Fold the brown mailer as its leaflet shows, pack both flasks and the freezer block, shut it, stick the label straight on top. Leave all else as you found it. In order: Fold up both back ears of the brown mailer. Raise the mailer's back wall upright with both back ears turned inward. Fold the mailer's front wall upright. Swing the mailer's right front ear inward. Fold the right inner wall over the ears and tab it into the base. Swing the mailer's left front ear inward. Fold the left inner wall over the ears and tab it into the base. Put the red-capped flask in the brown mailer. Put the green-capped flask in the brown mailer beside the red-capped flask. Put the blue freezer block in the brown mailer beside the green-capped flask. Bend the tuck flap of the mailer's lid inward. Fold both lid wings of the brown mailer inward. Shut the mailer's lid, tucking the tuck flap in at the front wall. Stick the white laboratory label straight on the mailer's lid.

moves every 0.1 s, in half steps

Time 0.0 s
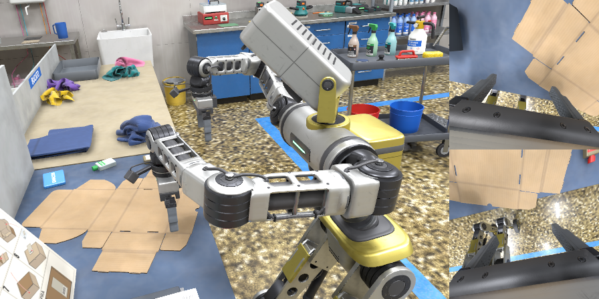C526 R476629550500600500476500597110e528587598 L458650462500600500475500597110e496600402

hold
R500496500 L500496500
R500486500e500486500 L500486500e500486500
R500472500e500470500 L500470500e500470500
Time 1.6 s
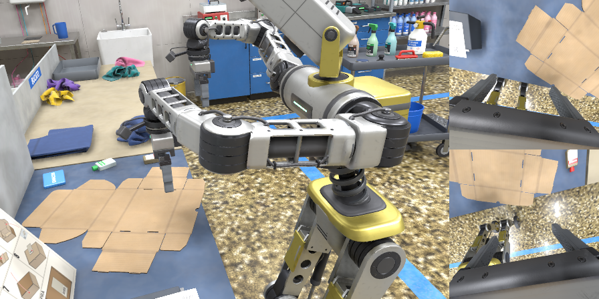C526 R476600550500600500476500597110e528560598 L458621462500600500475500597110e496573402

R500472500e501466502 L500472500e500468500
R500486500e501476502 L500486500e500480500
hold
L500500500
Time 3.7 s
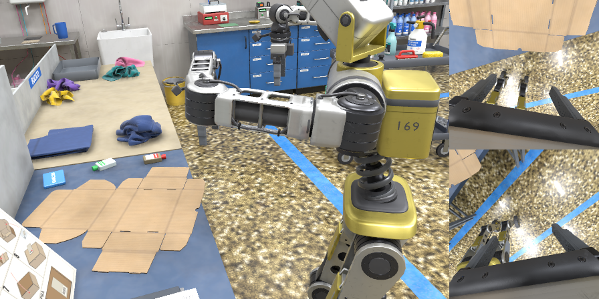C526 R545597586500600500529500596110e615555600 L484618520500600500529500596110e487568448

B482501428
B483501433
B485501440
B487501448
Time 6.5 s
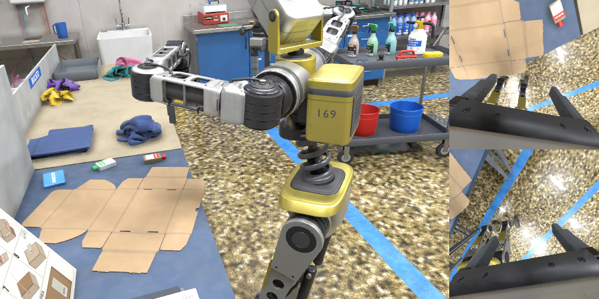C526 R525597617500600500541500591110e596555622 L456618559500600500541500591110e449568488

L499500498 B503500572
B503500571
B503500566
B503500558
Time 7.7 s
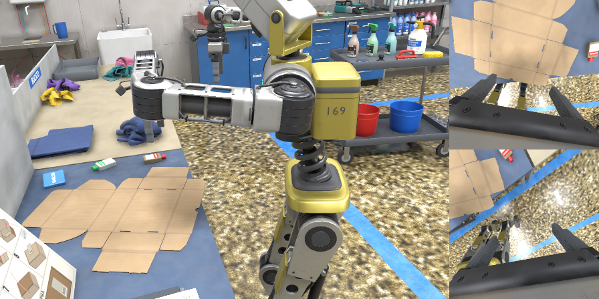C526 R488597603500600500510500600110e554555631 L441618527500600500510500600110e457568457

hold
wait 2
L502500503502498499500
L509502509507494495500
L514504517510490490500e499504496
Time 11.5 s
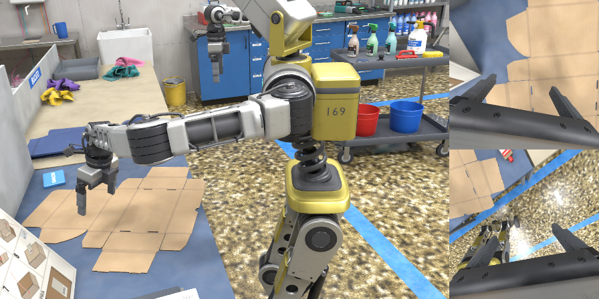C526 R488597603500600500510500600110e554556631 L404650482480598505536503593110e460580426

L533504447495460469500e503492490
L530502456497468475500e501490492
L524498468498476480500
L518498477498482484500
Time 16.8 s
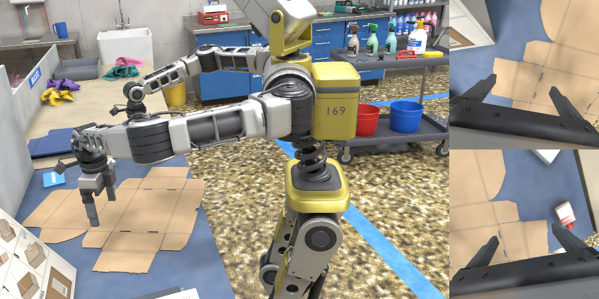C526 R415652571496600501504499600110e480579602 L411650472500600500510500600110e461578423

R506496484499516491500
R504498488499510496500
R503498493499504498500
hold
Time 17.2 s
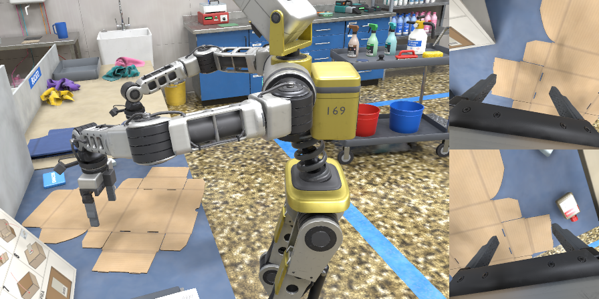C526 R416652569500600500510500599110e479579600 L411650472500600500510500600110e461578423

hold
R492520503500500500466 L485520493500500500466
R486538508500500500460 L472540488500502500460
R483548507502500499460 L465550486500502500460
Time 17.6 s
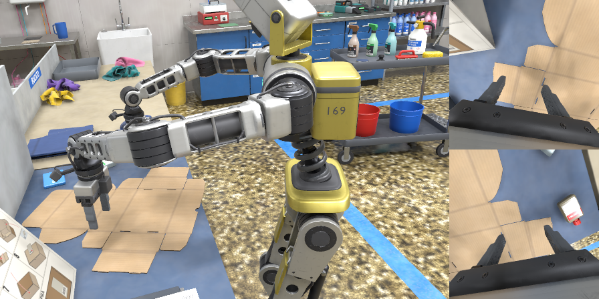C526 R414657570500600500510500599070e478582599 L407656470500600500511500599065e461581425

R483544507500500500460 L466548487500500500460
R485544506500500500460 L469548488501500502460
R487546506500500500460 L470550489500500503464
R489556505500500500469 L476558490498500501500
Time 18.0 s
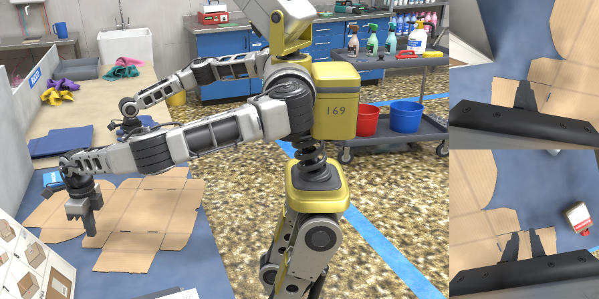C526 R411667571500600500510500599008e476588593 L401667467500600500510500599000e459588431

R492564503 L485564493
R497558502 L493558497
R498544501 L497544500
R500530500 L500530500
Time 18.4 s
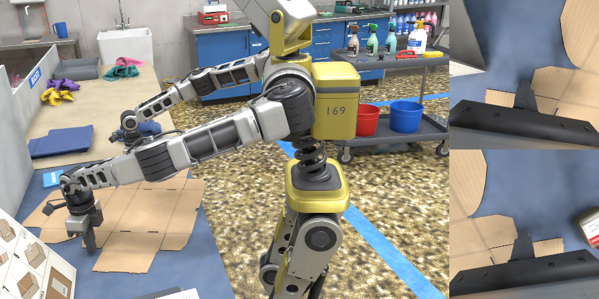C526 R410678572501600500510500599000e475596587 L399678467500600500511500599000e460596438

R500520500 L500520500
R500512500 L500510500
hold
hold
R499506496 L501506504
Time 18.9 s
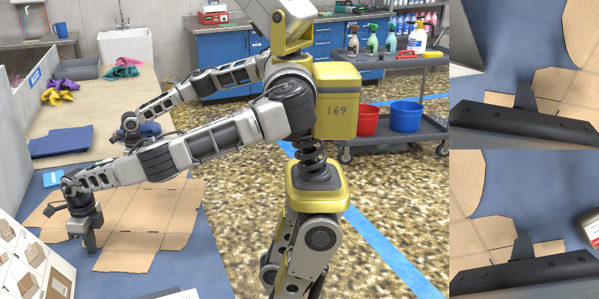C526 R410679572500600500510500599000e475597586 L399679467500600500511500599000e460597439

R497502492 L500502510
R497502490 L499502513
R498500487 L500500514
R499496488 L501494509
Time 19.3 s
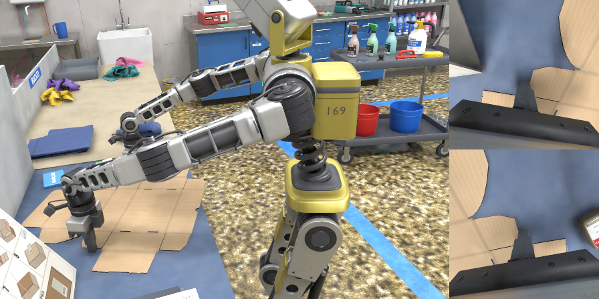C526 R410679571500600501511499599000e475597586 L399679468500600499510501599000e460597440

R500490493497500500500 L500488507504500499500
R499482491484500502500 L501482509518500497500e499488478
R499478488468500503500e512492534 L503478510532502497500
R500474486462500505500 L502474513537502496500
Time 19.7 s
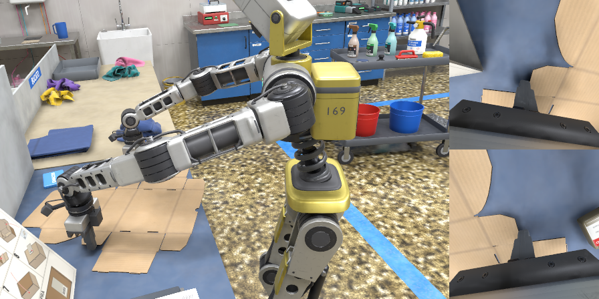C526 R410676570499599490511510599000e476596590 L399676468501599510510490599000e460596435

R498470484462500505500 L503472518538500495500
R497468478463498504500 L503468522537500496500
R496468473469498505500 L504468527530500498500
R497470468482500503500 L505470531518502497500
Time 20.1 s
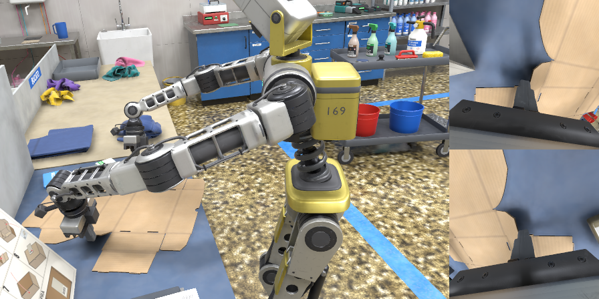C526 R410669568496594466510534593000e480596596 L400670471503594534510466593000e462596428

R497474472493500500500 L505474528507502500500
R501482494 L503482505505498507500
R503496522 L503496476504494512500
R505536538 L501536460502492516500
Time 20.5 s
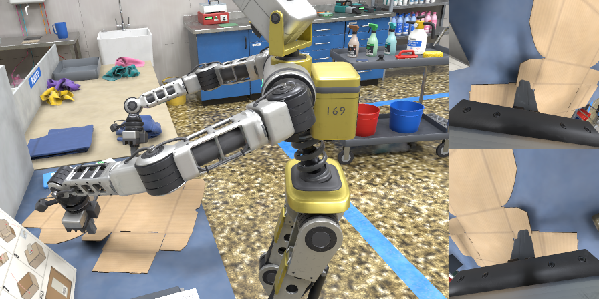C526 R410666567496593463510537592000e480595598 L400666471498593538510463592000e464595422

R506576535 L502572464502494516500e522528472
R501570512 L504568488
R496536488 L501534509
R498496480 L503496522
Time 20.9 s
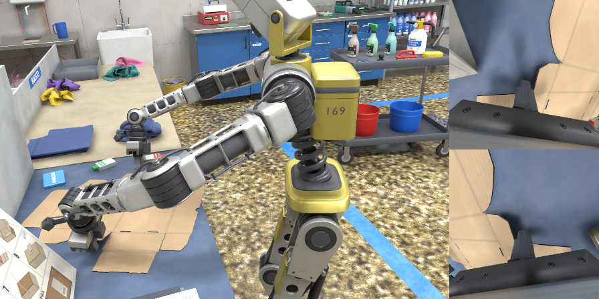C526 R410678570496593463510537592000e479602592 L401678468491592538510463592000e467600420

R498472477 L502470523500500497500
R495452469 L499450530500504493500
R495442455e496464515 L500444544498506487500
R493448439 L502452562498506484500
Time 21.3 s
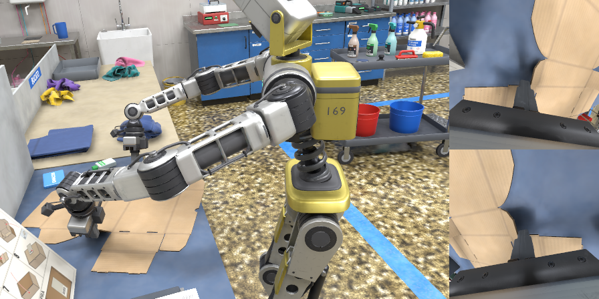C526 R409669563496593463510537592000e479596595 L401669475496592538510463592000e464596423

R491466433 L504466571500506486500
R489484427498502504500 L505484575502502496500
R488500428497504510500 L503500574503498505500e493498532
R487520433494504512500 L501520568509496509500e497510527
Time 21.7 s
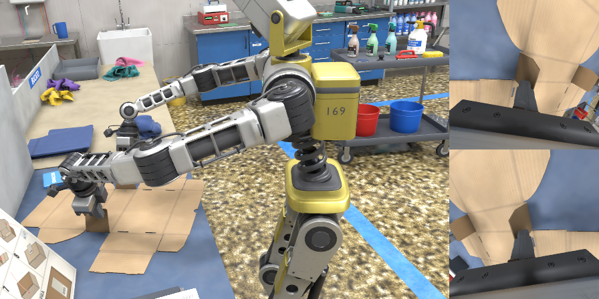C526 R407665548493592462510538592000e477595592 L401665490501592539510462592000e460595433

R486536439493504510500 L500534562510496510500
R489544439495502506500 L502544562506496505500
R492540440 L504542561
R495534462 L506534540
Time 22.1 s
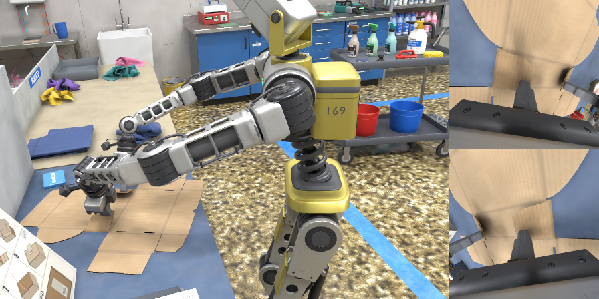C526 R405673535488590459509542590000e475600583 L402673504496590543509458590000e461600442

R499526488 L504526512
R501514502 L500516497
R501506504502500499520 L501504494499500498515
R502476513514500495500 L502476486490502493500
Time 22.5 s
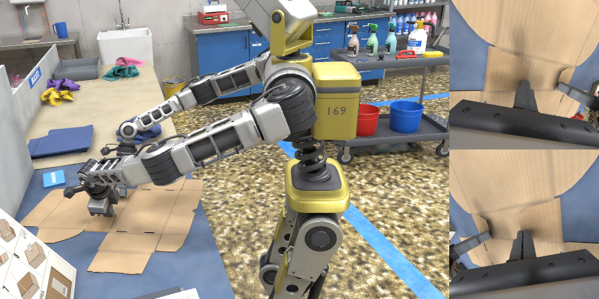C526 R405674532487590458509543590016e475602580 L402675506496590543510457590001e461602445

R505450541532500490534e483438510 L504446468476504487538
R503414549541498488500e478418503 L513412459470506482500
R505408563547498486507 L528408446464506477515
R505464565541498485500 L550448435460506475500
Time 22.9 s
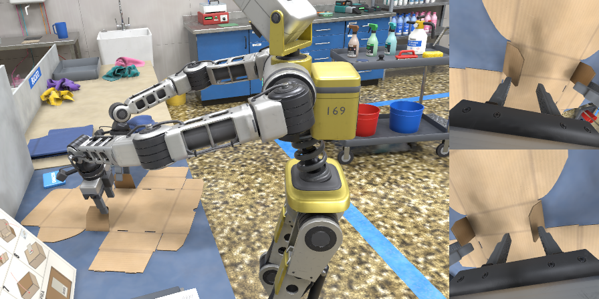C526 R406659542495599485510515598056e471587581 L405660498509597524508476597054e458590444

R501530560531498488500 L566498434460506475500e496476491
R502564533517500493500 L559534448467506477500
R500564507 L542544470476504483500
R502540499503500500500 L525534487486504490500
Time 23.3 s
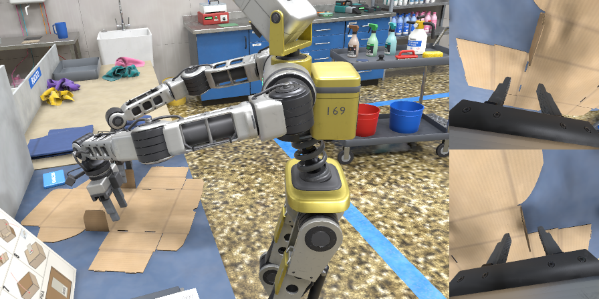C526 R406669550501600500511500599056e470592573 L417664487525597499510498599054e457589445

R500514500 L508512494
hold
hold
R495500503500500500474
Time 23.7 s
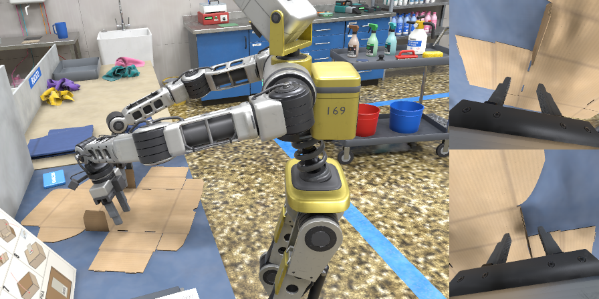C526 R406671550500600501511499599056e470593572 L418665486526596497511500599054e458590445

R493500507500502500460
R495500503500502500461
hold
hold
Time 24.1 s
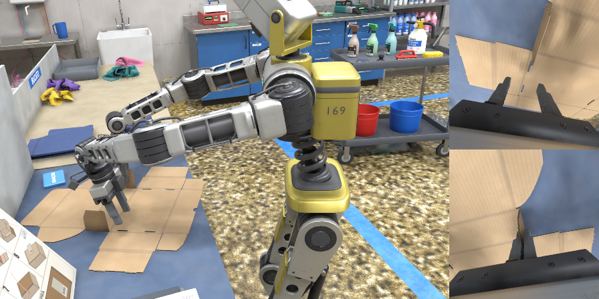C526 R405671551500600501512499599002e470594571 L418665486526596497511500599054e458590445

R498500501500500503500
R501496502502500513500
R504494502503502525500
R510492500506500535500e516464582
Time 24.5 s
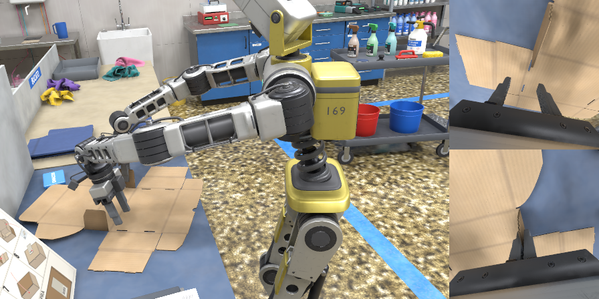C526 R405670551491600502512499599002e471591579 L418665486526596497511500599054e458590445

R514492500506500543500e519462575
R518492497505500548500e522466565
R519492496505498553500e522474551
R521494495507498554500e519492538
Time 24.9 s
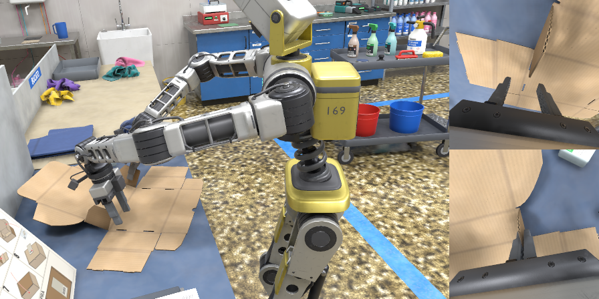C526 R409668551457590506513499599002e476584593 L418665487526596497511500599054e458590445

R523498494508498556500e518516529
R523502494507498559500e519540523
R521500495507500559500 L498504501500500500482
R520502498507500559500 L496520505
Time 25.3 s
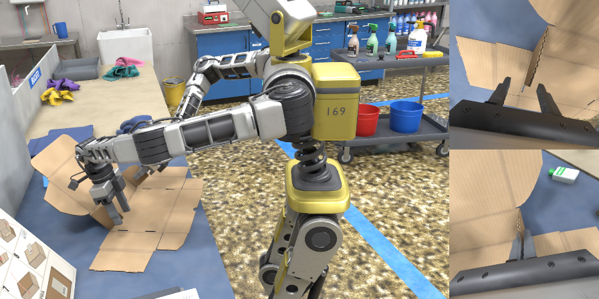C526 R414668550424565509512500599002e480591599 L418665487526596497511500599043e458590445

R518504497507500551500 L497536507500502500483
R510502497503500532500 L501536504
L504526502500502500474
R498500501502502503500 L503514500
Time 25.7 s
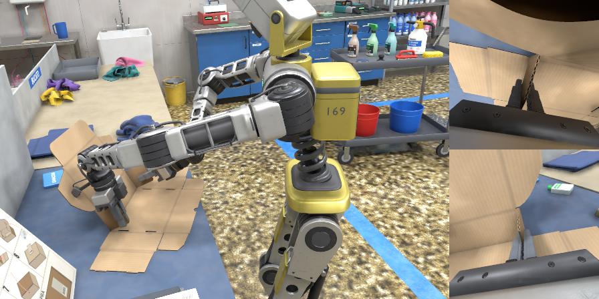C526 R416668550411545510511500599002e482599598 L418672488526596497512500599002e458594449

hold
hold
R497498500500500503532
hold
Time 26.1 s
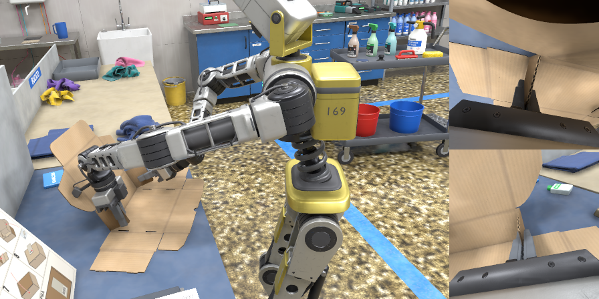C526 R416668550411544511512500599013e482600598 L418672488526597497512500599002e458595449

R498500501
hold
R510496500e498492501
R551476496e506486515
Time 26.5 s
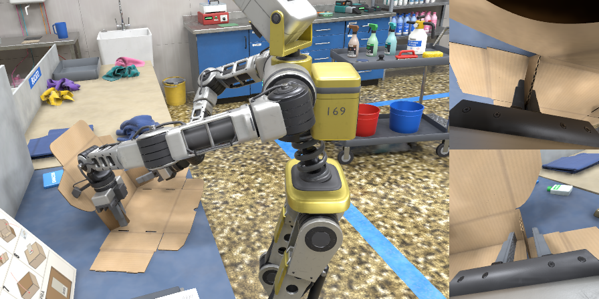C526 R417668550411544511512500599034e482599598 L418672488526596497512500599002e458595449

R586458490500500497492e513482528 L502508499501500504500
R590458482498500484500e510480525 L503516498502500520500
R577462474497500472500e502474513 L506524498503500535500
R577472467496500471490e496480505 L506526498505500541500e504480433
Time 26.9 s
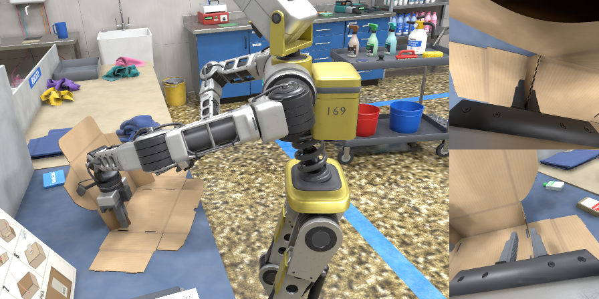C526 R435659546416553510512500599026e484594603 L419674488512599498512500599002e459593440

R593496458496500471500e492502489 L505528497505500541500
R608522452497502472492e489532471 L506526498506500535500
R614538450498502477500e490554458 L506524498502502520500
R611546453498500480494e495562452 L506520498500502507500
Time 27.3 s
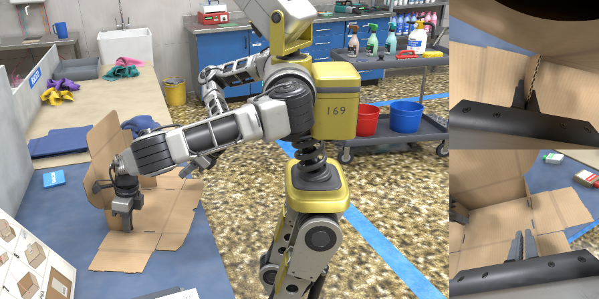C526 R458662537428569509512500599006e482600598 L419678488485599502512500599002e460590432

R597544460497500482500e500558456 L506518498
R574534469498500487500e503548463 L506516498499500496500
R539518482
R511506495
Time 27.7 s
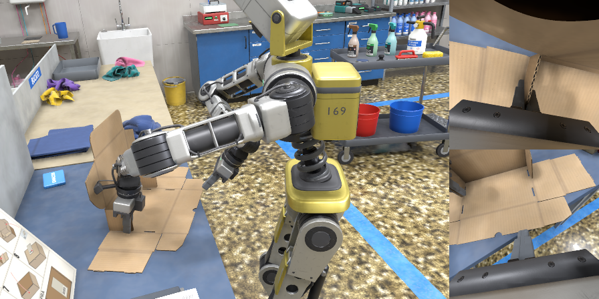C526 R474669530435575508512500599000e483610590 L419678488483598502512500599002e460590431

hold
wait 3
R497502500
R496502501
hold
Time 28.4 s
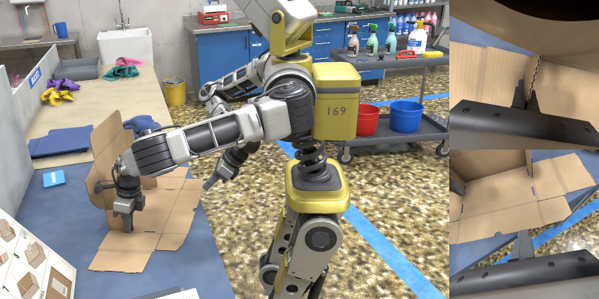C526 R474669530435575508512500599000e483610590 L419678488483598502512500599002e460590431

R497500500
hold
hold
R498512501500500503500 L504512499507500495500
R497528502500500507500 L502510499518500497500
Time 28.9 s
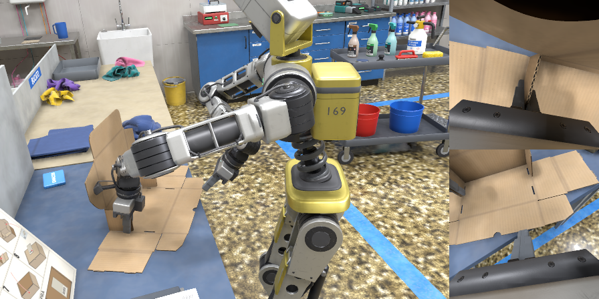C526 R474671530433574508512500599000e483611590 L419678488483598505512497599002e460590430

R494536502501500509500 L500508500526500499500
R490532503501500509500 L500508500526500499500
R481522504e499498498 L500508500519500499500
R467512506e492484503
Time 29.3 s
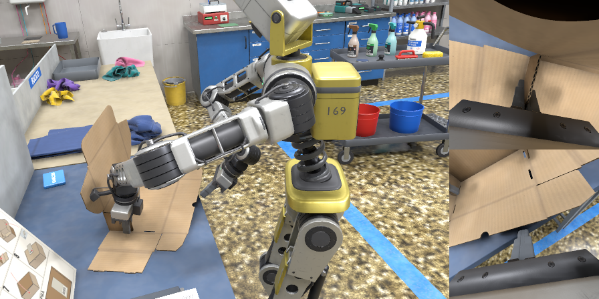C526 R470676531430571508512500599000e484613589 L419678487485597520512482598002e463592423

R471502504e495486506 L500510500497500502500
R484498502500500500510 L500512500488500504500
R494492495 L500516500479500505500
R491486487500500500535 L500518500476500507500
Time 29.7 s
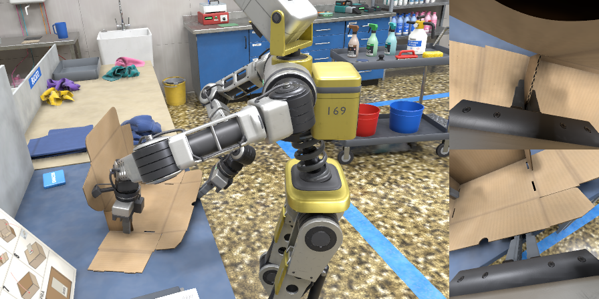C526 R468676531430571509512499599024e483611590 L419678487483598509512493599002e461591427

R482476478 L500518500480502507500
R470464472498500501536
R459460463e477480475
R450464450498500501527e473480463
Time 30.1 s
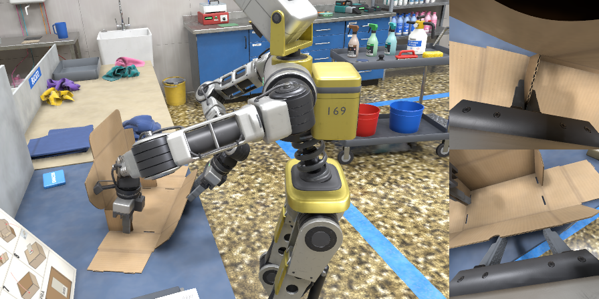C526 R462669525430571509512499599089e480609586 L419678487482598503512499599002e460591430

R441466451499500498500
R438464465497500492500
R435470485496502488500
R435482502497502485500
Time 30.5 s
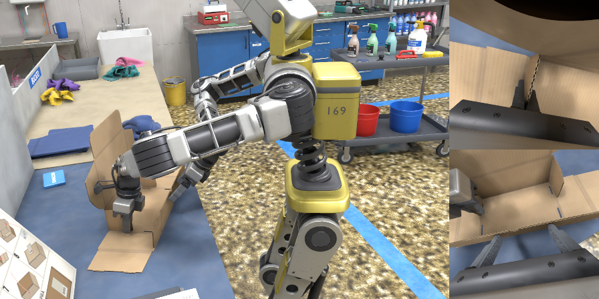C526 R450663518436576508512500599097e476604583 L419678488482598502512500599002e460591431

R438496510497500482500e494470516
R443508509497500482500e495476511
R444516508498502487500e497488502
R444522508e498498497
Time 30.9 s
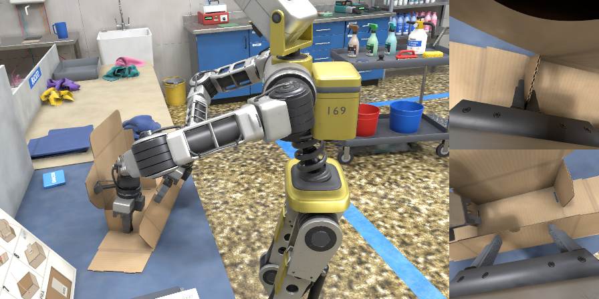C526 R439665520445583507512500599097e476599585 L419678488482598502512500599002e460590431

R457528506
R481536504
R492538503
R498546501
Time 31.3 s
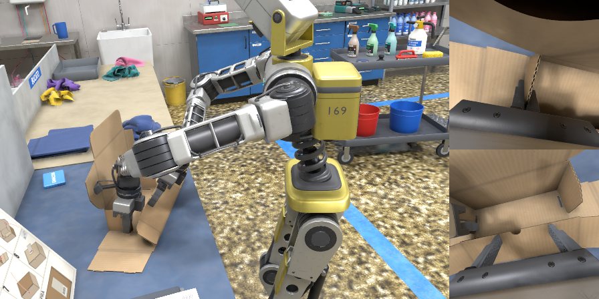C526 R435669520443582507512500599096e476601584 L419678488482598502512500599002e460591431

R501548502
R504550502
R506548501
hold
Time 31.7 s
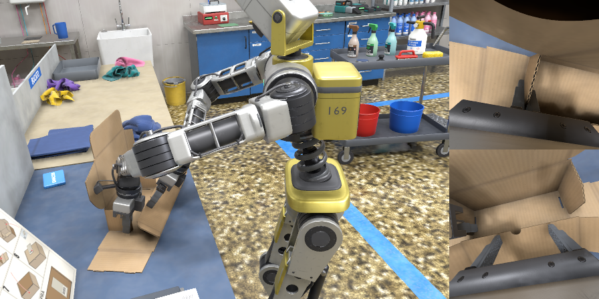C526 R434670520441581507512500599096e476602584 L419678488482598502512500599002e460591431

hold
hold
hold
hold
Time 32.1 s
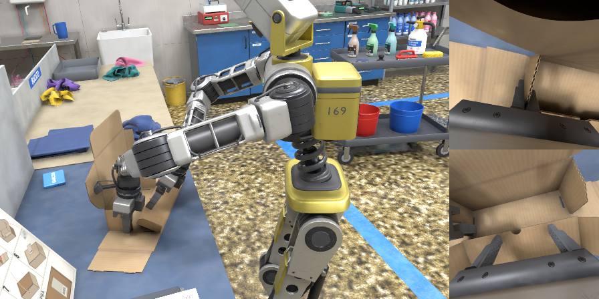C526 R433671520441581507512500599096e476603583 L419678488482598502512500599002e460591431

R523500498499500491488
R540464501499500488460e497476517
R561456528499500481466e504462544
R587474556497500468460
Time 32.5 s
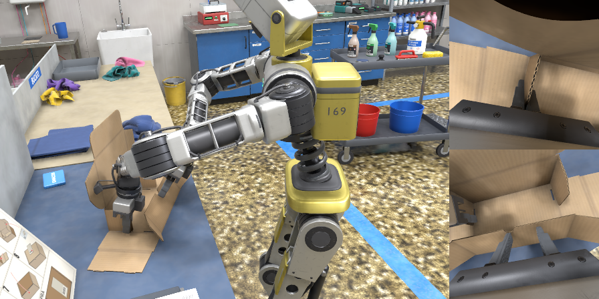C526 R444665524450587506511500599036e476599588 L419678488482598502512500599002e460591431

R601494573495500459462
R598504575495500455480
R578522575496500449500
R553540575495502447500
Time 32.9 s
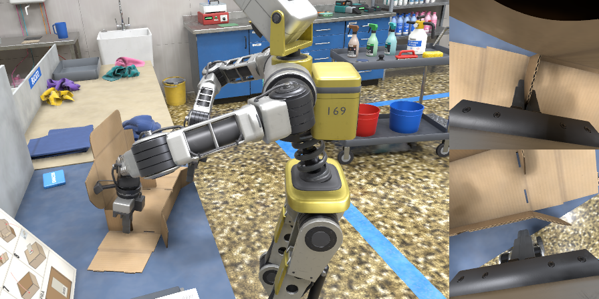C526 R462667540482598502512500599000e486595605 L419678488482598502512500599002e460591431

R527552569494502457500
R507554559496500473500e525502524
R500536534498500487500
hold
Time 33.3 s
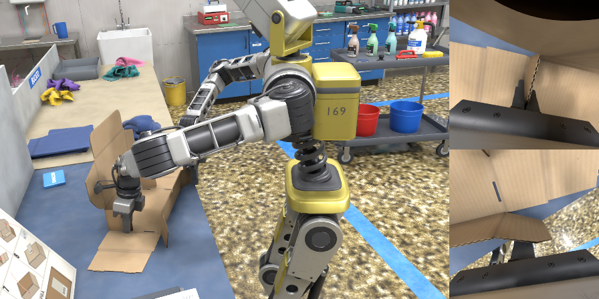C526 R464676550500600500512500599000e492595612 L419678488482598502512500599002e460591431

hold
hold
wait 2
R499502498
hold
